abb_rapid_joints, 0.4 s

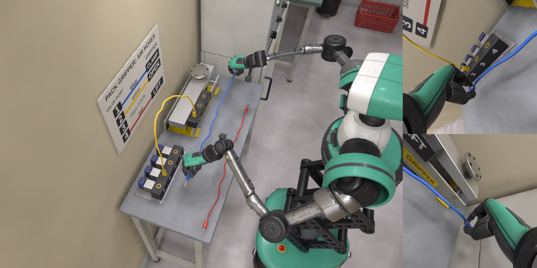R joints 74 70 -77 101 38 -63 39, 572 -403 122, 9 -38 -92, 99 -3 11, 3, tips 15 34 124, 16 58 126, 7 45 63, -10 43 55, -22 42 51. L joints 43 27 -40 98 3 -88 30, 587 210 86, 7 37 -93, -99 -5 -10, 1, tips 15 -37 125, 15 -61 126, 7 -45 63, -10 -43 56, -22 -42 51. Torso joints 292. Base. Camera 324 770 1188, 21 -56 -80, -94 -34 -1
T_ROB_R: MoveAbsJ [74.3,69.5,-76.8,101.2,38.0,-62.9,39.2], vmax, fine, tool0;
T_ROB_R: g_MoveTo 2.6;
T_ROB_R: Set_thumb [14.8,33.9,124.3];
T_ROB_R: Set_index [15.7,58.1,125.9];
T_ROB_R: Set_middle [6.8,44.9,62.6];
T_ROB_R: Set_ring [-10.4,42.7,55.4];
T_ROB_R: Set_little [-22.0,42.0,50.6];
T_ROB_L: MoveAbsJ [43.1,27.4,-39.5,97.7,3.2,-88.5,30.4], vmax, fine, tool0;
T_ROB_L: g_MoveTo 1.0;
T_ROB_L: Set_thumb [14.5,-36.8,124.6];
T_ROB_L: Set_index [15.4,-60.9,125.9];
T_ROB_L: Set_middle [6.7,-44.8,62.6];
T_ROB_L: Set_ring [-10.0,-43.0,55.7];
T_ROB_L: Set_little [-21.8,-41.8,50.8];
Set_torso [291.7];
Set_base [0.0,0.0,0.0];

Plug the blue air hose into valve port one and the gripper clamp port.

T_ROB_R: MoveAbsJ [76.3,73.8,-72.3,109.2,50.0,-59.1,59.6], vmax, fine, tool0;
T_ROB_R: g_MoveTo 0.0;
T_ROB_R: Set_thumb [18.3,58.9,114.2];
T_ROB_R: Set_index [20.2,33.9,114.8];
T_ROB_R: Set_middle [6.8,45.0,62.6];
T_ROB_R: Set_ring [-10.2,42.8,55.3];
T_ROB_R: Set_little [-21.4,41.6,50.9];
T_ROB_L: MoveAbsJ [33.4,32.4,-19.9,105.1,17.1,-79.9,40.1], vmax, fine, tool0;
T_ROB_L: g_MoveTo 0.0;
T_ROB_L: Set_thumb [19.0,-61.9,113.6];
T_ROB_L: Set_index [20.0,-35.4,115.0];
T_ROB_L: Set_middle [6.6,-44.6,63.2];
T_ROB_L: Set_ring [-9.9,-42.7,55.7];
T_ROB_L: Set_little [-21.2,-40.9,51.5];
